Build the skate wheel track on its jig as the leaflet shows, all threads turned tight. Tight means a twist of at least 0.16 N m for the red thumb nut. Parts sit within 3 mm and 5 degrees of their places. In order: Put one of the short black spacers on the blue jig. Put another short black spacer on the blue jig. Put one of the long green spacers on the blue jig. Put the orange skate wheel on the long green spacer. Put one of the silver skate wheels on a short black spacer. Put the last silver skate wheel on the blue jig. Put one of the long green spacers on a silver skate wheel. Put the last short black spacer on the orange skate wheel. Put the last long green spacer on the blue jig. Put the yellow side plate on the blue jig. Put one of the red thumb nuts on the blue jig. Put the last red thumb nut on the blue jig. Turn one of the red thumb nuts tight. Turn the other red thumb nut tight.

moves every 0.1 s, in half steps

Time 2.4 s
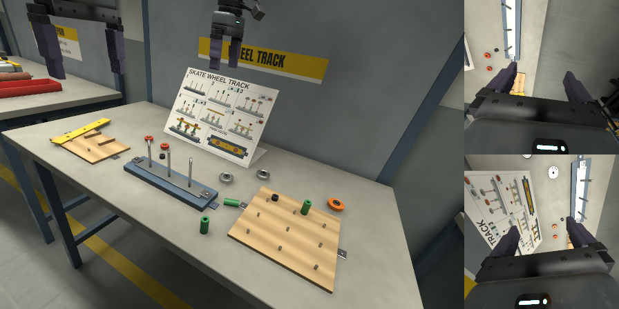C529 R497522415500600500452500412094e558410414 L440524347500600500452500412094e439408286

hold
B501501498
B502503493
B505506486
B508509479
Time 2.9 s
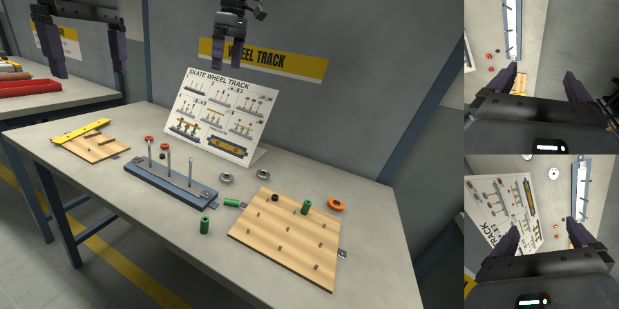C529 R499522415500600500450500413094e560410413 L441524349500600500450500413094e438408287

B510512472
B512515465
B515518459
B517520453
B519522448
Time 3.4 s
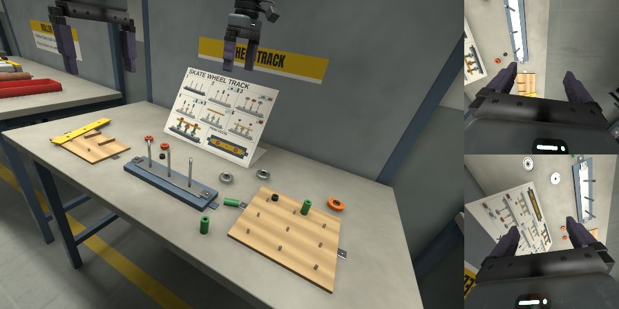C529 R509522414500600500437500422094e568410404 L441524358500600500437500422094e430408296

B521524442
B523526437
B525528433
B527529430
B528530426
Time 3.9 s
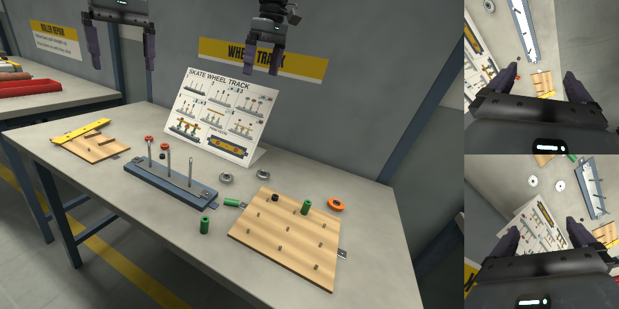C529 R525522410500600500419500441094e580410386 L445524373500600500419500441094e419408315

B529532422
B530533420
B530533419
B531533418
B531534418
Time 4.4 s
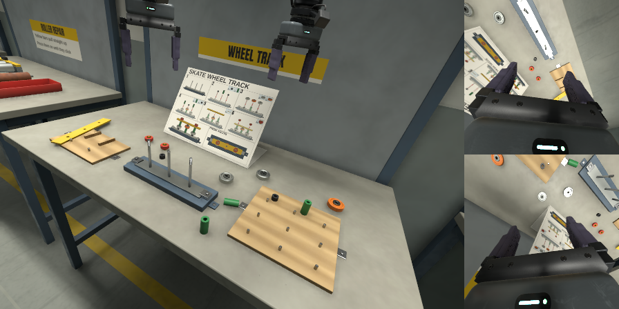C529 R543522399500600500405500469094e587410359 L456524388500600500405500468094e413408341

B531534418
B531533418
B531533419
B530532421
B528531424
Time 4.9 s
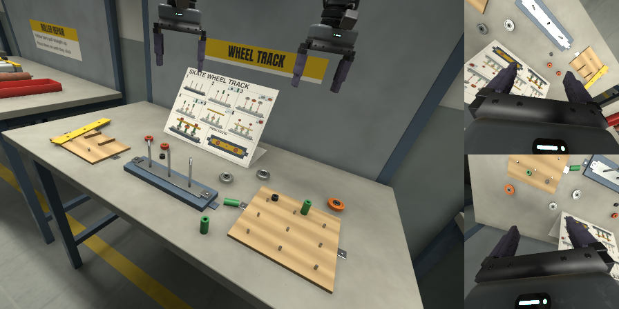C529 R556522383500600500400500499094e586410332 L470524400500600500400500499094e415408368

B527530427
B526529430
B524527434
B522525439
B521523444
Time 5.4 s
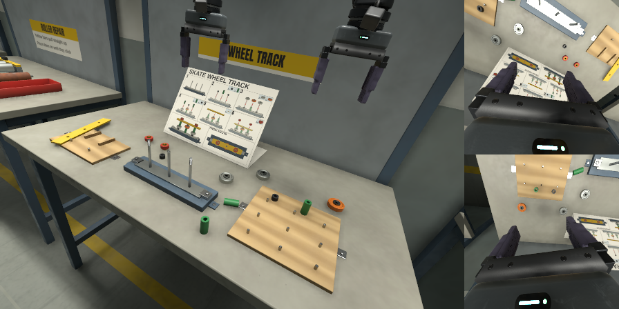C529 R563522369500600500403500522094e579410310 L483524405500600500403500522094e423408389

B519521450
B516519456
B513517461
B511514467
B509511475
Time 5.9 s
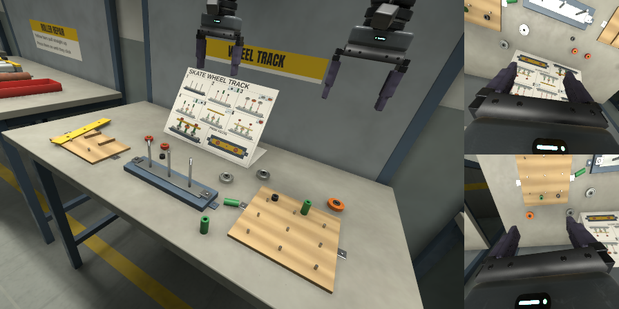C529 R565522358500600500408500538094e571410297 L492524407500600500408500538094e431408401

B507508482
B504505488
hold
hold
hold
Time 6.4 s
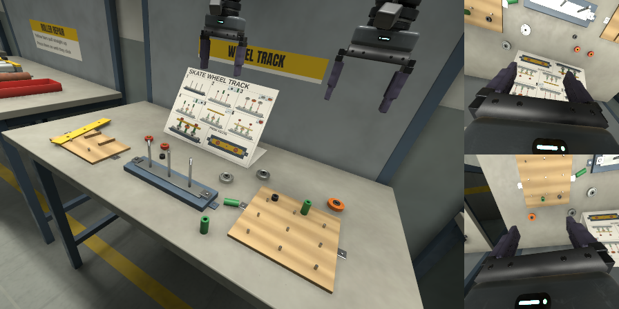C529 R566522356500600500409500542094e569410295 L494524408500600500409500542094e433408404

hold
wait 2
L500500500500496500500
L500502500500492500500
L498502500500490500500
L498502500500486500500
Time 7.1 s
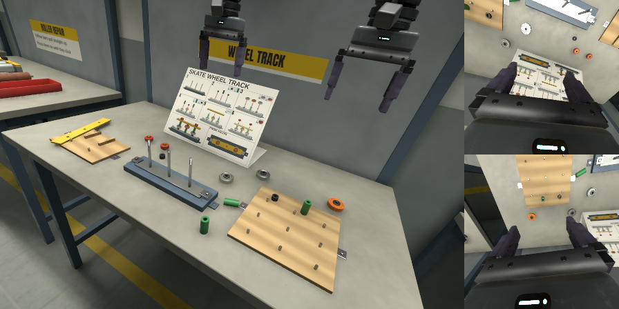C529 R566522356500600500409500542094e569410295 L494524408500600500407500536094e432409405

L498504498500482500500
L498506498498478498500e497502505
L496506499498474498500
L496506501500470500500
L496506501500466500500
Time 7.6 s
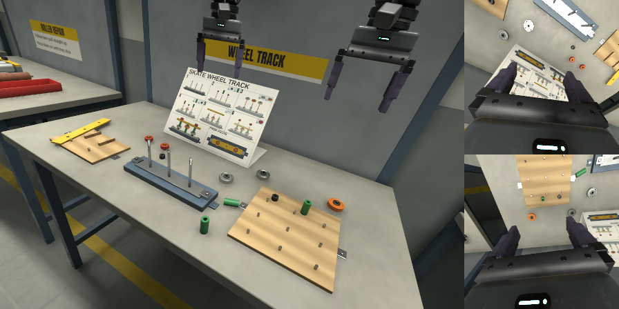C529 R566522356500600500409500542094e569410295 L493525407500600499401501515094e431410406

L494506501500464498500e492506510
L492508500498460498500
L494510499498456500500e492508510
L494510499498454500500e495508507
L494510499498450500500e492510510
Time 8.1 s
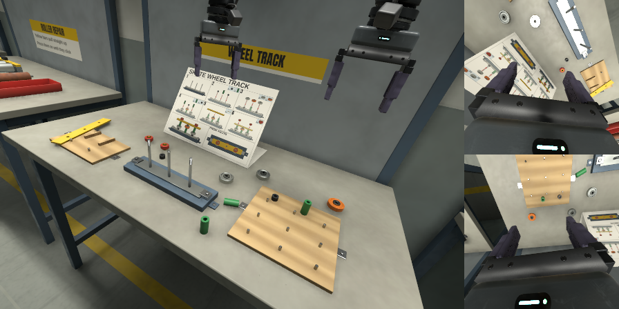C529 R566522356500600500409500542094e569410295 L491528407502600498404501471094e429413409

L492510500498448500500e490512512
L490510500498444500500e489512515
L490512502498442500500e489514515
L490512502498440500500e490514512
L490512500498436500500e485514515
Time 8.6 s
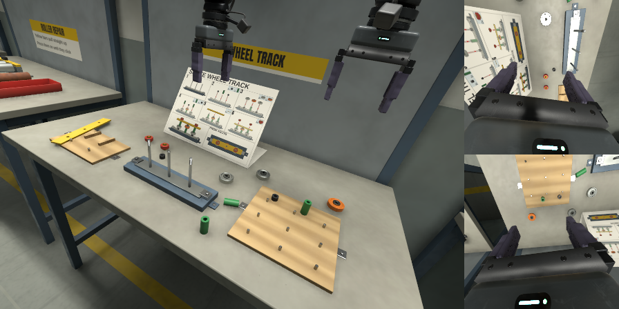C529 R566522356500600500409500542094e569410295 L489531408502600497430500429094e426416413

L488512500498434500500e487516515
L488514500498434500500e487518515
L487514498496432501500e485518515
L486512501496428501500e485520515
L486512503496428501500e484514513
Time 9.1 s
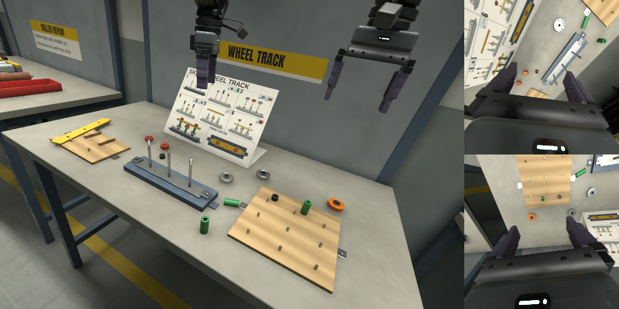C529 R566522356500600500409500542094e569410295 L486534408504600497488497401094e422421417

L486514501496426503500e486518513
L485514499496426503500e486522513
L486514501498426502500e484522513
L484514503498424502500e486520511
L482514502496424503500e484518511
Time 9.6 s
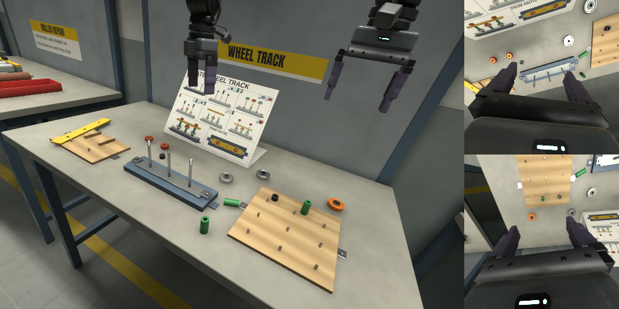C529 R566522356500600500409500542094e569410295 L481539408504600497562495422094e418427421

L482514502496424503500e478520514
L484514501496424503500e482520512
L482516502496422503500e482518512
L482514504498424502500e480522512
L482514504498426502500e482524510
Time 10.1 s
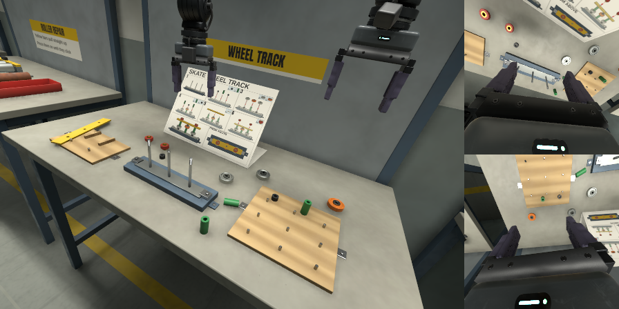C529 R566522356500600500409500542094e569410295 L476543409504600497598495483094e413432424

L482514502496426503500e482518510
L482512502496426503500e482516510
L480512502498428502500e482520510
L480514502499430504500e481520506
L482514502499430504500e487520505
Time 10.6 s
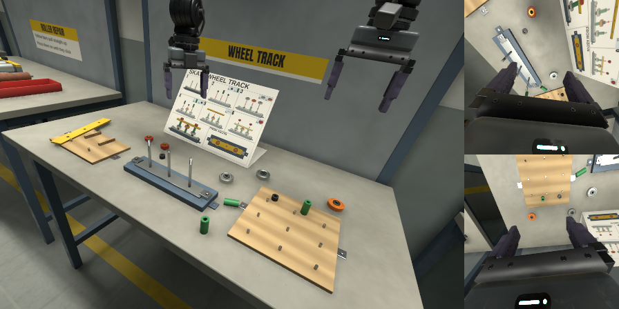C529 R566522356500600500409500542094e569410295 L471547409503600498587498550094e408438426

L482512502498432502500e485520507
L482508504498434502500e479516506
L480512504498436502500e483518505
L482512502498440502500e487518505
L482510502498442502500e487518505
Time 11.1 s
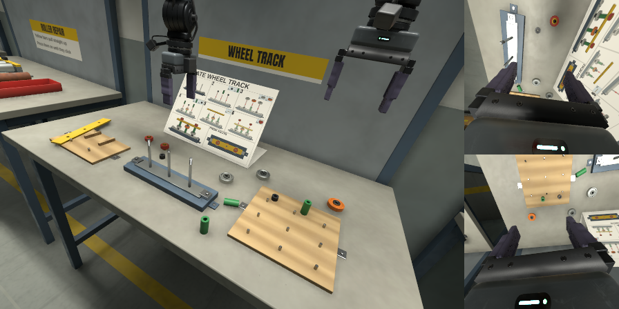C529 R566522356500600500409500542094e569411295 L466550410502600498542501591094e403443428

Re500496502 L484508501500444502500e484514503
L484508503500448502500e486512503
L484510501500450502500e484512503
L484510501500452502500e484512503
L486508501500456502500
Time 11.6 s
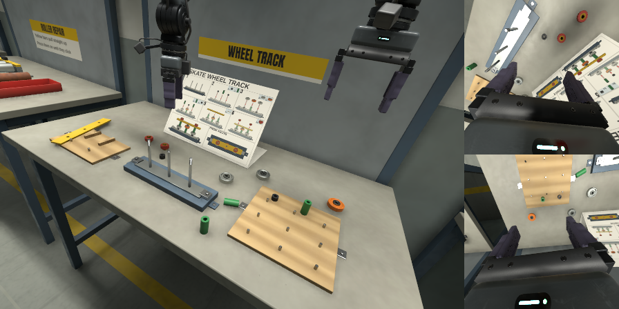C529 R566522356500600500409500542094e569410295 L461552410501600499494501600094e399447429

L488506502500460500500
L488506502500464500500
L488506502500466502500
L492504502500470502500e494502501
L492504502500474500500e496500501
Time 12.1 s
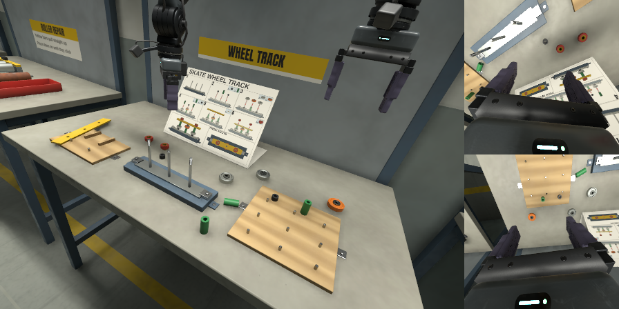C529 R566522356500600500409500542094e569410295 L459553411501600500465500594094e396450429

L492504500500478500500
L494504499500482500500
L496502501500484500500
L496502501500488502500
L496502501500492502500
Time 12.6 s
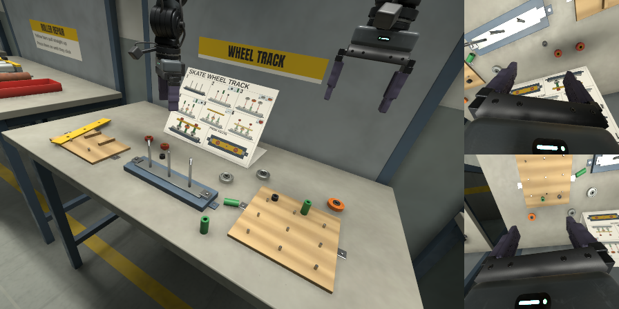C529 R566522356500600500409500542094e569410295 L457554411500600500449500586094e395451429

hold
hold
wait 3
R505500495
R510500490500502498500
R515502485499502496500e498494490
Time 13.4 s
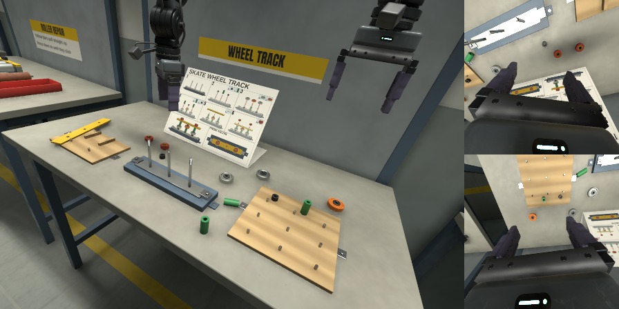C529 R567522355501600500409501542094e569410294 L457554411500600500448500585094e395451429

R520502478499502496500e496490489
R527500472499504496500e496490478
R530502466501504496500e496496470
R533504461501504494500e496494468
R534506455499506494500e494492469
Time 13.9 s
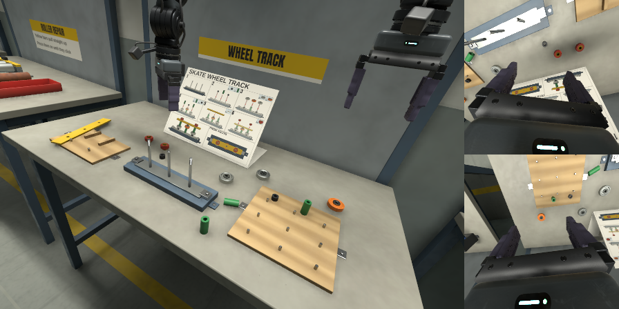C529 R574523346505600500411504545094e568408287 L457554411500600500448500585094e395451429

R533508449499508494500e493494465
R530510445499506496500e492498461
R527512442499506496500e492500459
R524516438499508496500e491504457
R518520439499508496500e492504459
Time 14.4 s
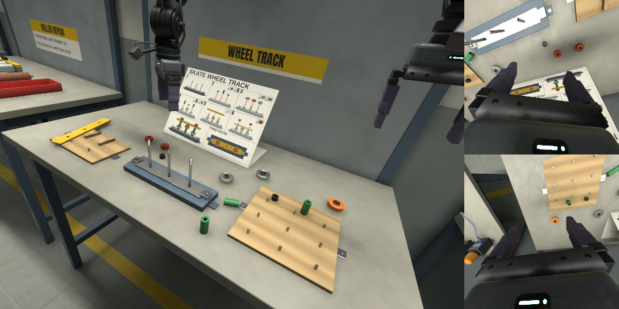C529 R582525333509600499414508550094e566408276 L457554411500600500448500585094e394451429

R512524438500506498500e491510457
R504526440500506500500e491516455
R499530443500506500500e491518457
R493534446500504502500e492520461
R486536450500504502500e493524463
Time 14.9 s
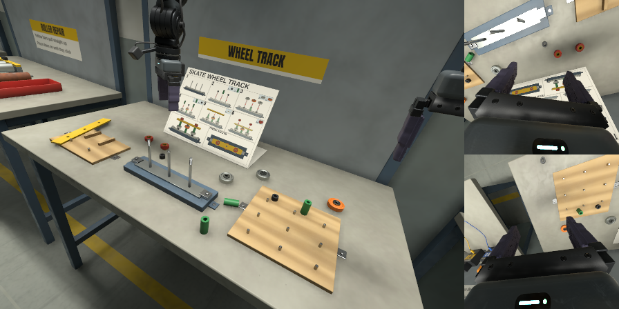C529 R583534315509600499417508556094e564412264 L457554411500600500448500585094e395451429

R481538455500504502500e493526467
R478538460501502504500e492526469
R475538466501500504500e493524473
R472536471501500504500e496526480
R471534475501500506500e496524480
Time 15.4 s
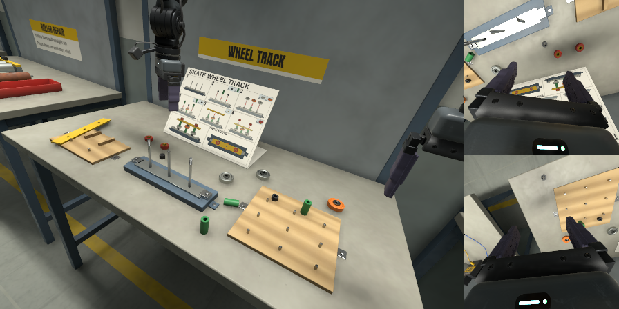C529 R577544305506600499418505557094e562419256 L457554411500600500448500585094e395451429

R472532481e497522484
R472528483501498504500e495524485
R473524487501498504500e498522490
R478522490501500504500e498518492
R482518493500498502500e499516494
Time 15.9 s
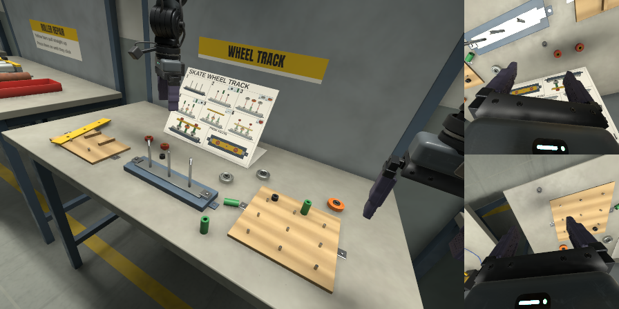C529 R570552300501600500417501556094e561425253 L457554411500600500448500585094e395451429

R485514495498498502500e499514494
R489510496
R493506497500500502500
hold
hold
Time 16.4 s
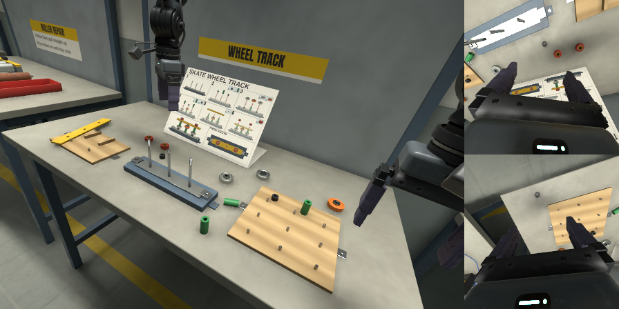C529 R567554299500600500417500555094e561427252 L457554411500600500448500585094e395451429

R500500500
hold
R500502500500500500460 L500500500500500500460
R499514496500500500460 L498514498500500500460
R498532492500500500460 L496532499500500500460
R495554487 L491554498
R493576483 L489574498500500498460e502536491
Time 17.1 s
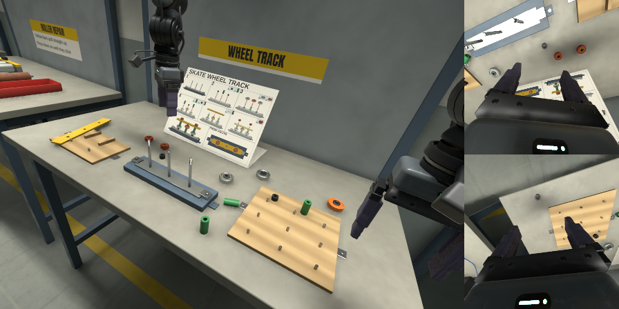C529 R567561298500600500417500555082e563430255 L456561411500600500448500585071e395455428

R494588479500500498460 L487588498500500498467
R493588477500500498471 L487590498
R494584479 L489586498
R494578481 L489578498
R495562487 L492560500
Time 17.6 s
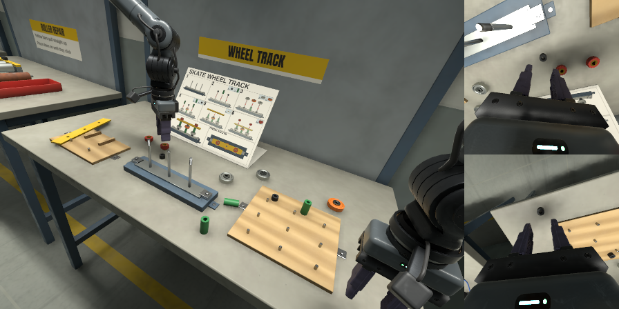C529 R565585292500600500417500555038e567445263 L453585410500600500448500585038e396469424

R496540491 L494540499
R499520494 L498520500e505506495
hold
L500500502
R500500502
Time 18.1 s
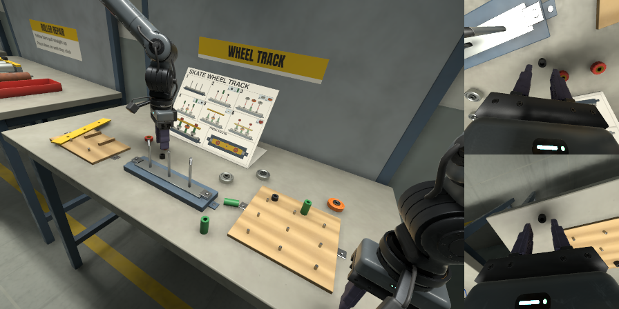C529 R564590291500600500417500555038e567449265 L452590410500600500448500585038e397472422

hold
hold
R500506500500488500493
R500514500500474500500
R498516500500468500500
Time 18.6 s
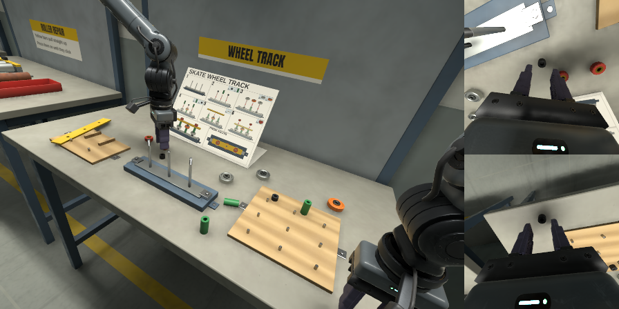C529 R564592291500600500412500547038e567451266 L452590410500600500448500585038e396472422

R500514500500468500500
R500512500500468500500
R500514500500468500500
R500520500500472500500
R500524500500480500495
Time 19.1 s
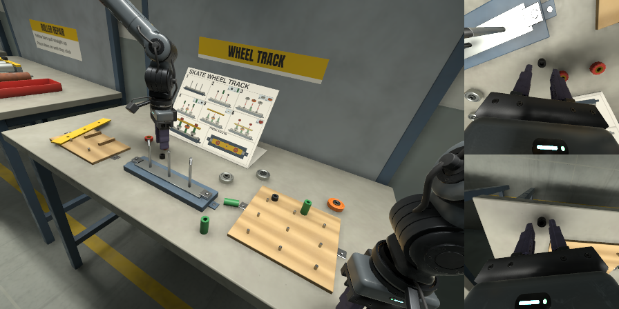C529 R564596291500600500402500519031e567454268 L452590410500600500448500585038e396472422

R500524500500490500500
R500522500
R500514500
hold
hold
R500500500500500500474
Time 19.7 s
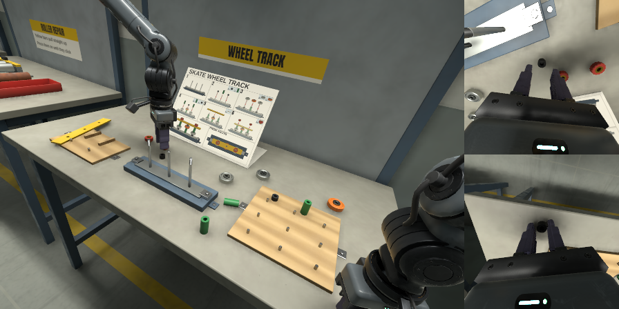C529 R564601291500600500401500515026e567458270 L452590410500600500448500585038e396472422

hold
hold
hold
hold
hold
R500496500
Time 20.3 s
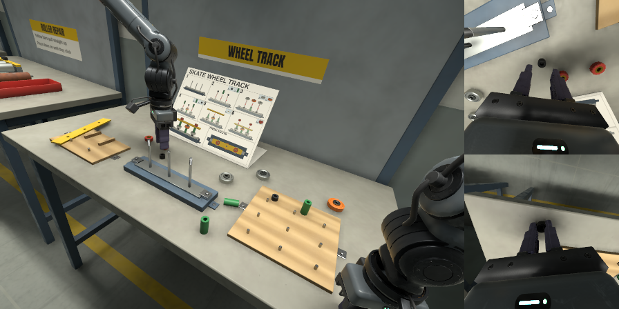C529 R564601291500600500401500515018e567458270 L452590410500600500448500585038e396472422

R498476502
R495456505
R478442523
R456442544500498500500
R438456559500496500500
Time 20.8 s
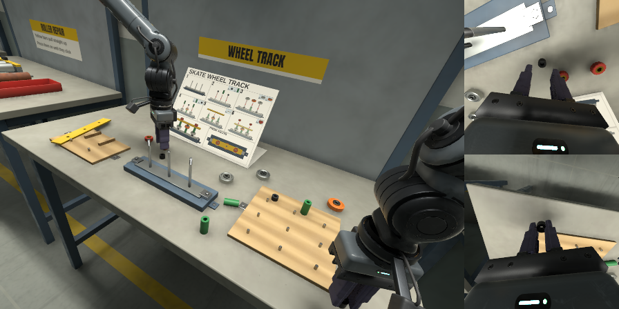C529 R557588298501600500401501514018e567450266 L452590410500600500448500585038e396472422

R430472567500496502500
R426480568500496502500
R426482570500496500500e507528533
R426482570500494500500e507532546
R426480570500494500500e503538548
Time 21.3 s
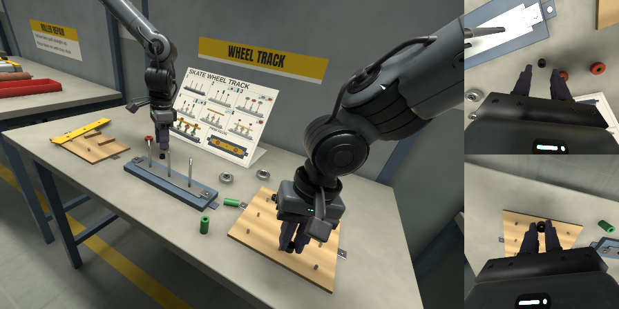C529 R537582317500600500400500509018e569455273 L452590410500600500448500585038e396472422

R426480568498494500500
R426482568
R426482570500496500500
R426480570500494500500
R426480570500494500500
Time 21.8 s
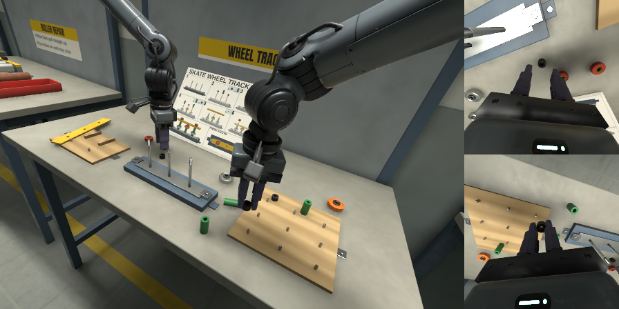C529 R517576336500600500400500504018e568469290 L452590410500600500448500585038e396472422

R428480569500496500500e480544596
R428482569500496500500
R428482569500494500500
R426480568500494500500e458532604
R426480568500496500500e456508619
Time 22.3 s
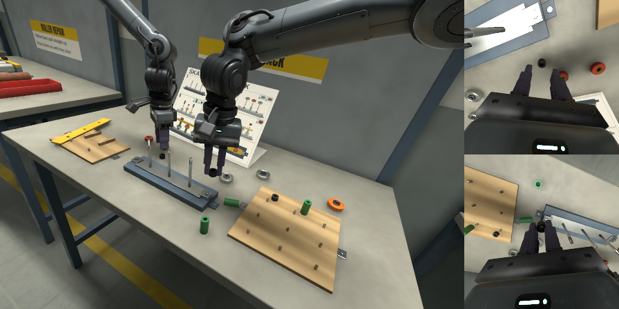C529 R496571355500600501400500499018e560480317 L452590410500600500448500585038e396472422

R430480567498496500500e454484627
R437482562e454470617
R452488544500498500500e461476581
R469492527e473484550
R486496513e488490523
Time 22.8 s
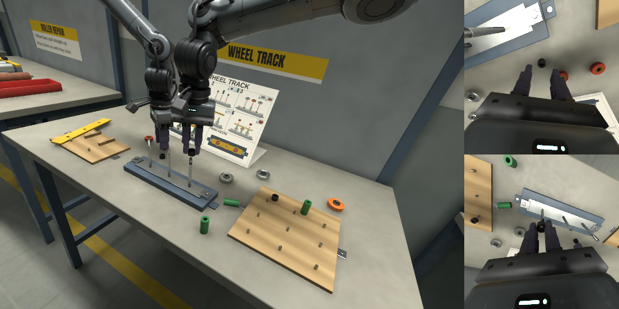C529 R483567367500600500400500497018e549474344 L451590410500600500448500585038e396472422

R497498505
hold
hold
R500508500
R500516500
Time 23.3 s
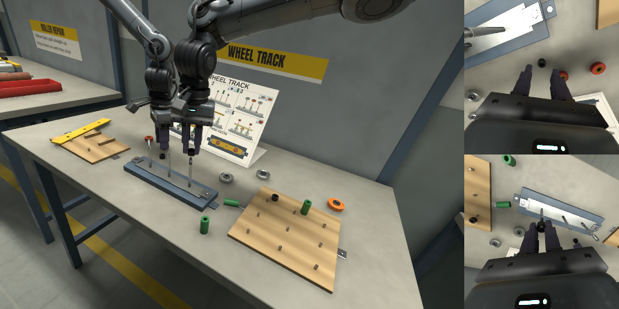C529 R483569368500600500400500498018e548474344 L452590410500600500448500585038e396472422

R500518498
R500520498
R500528500
R500540500 L500502500
R498554500 L500514498
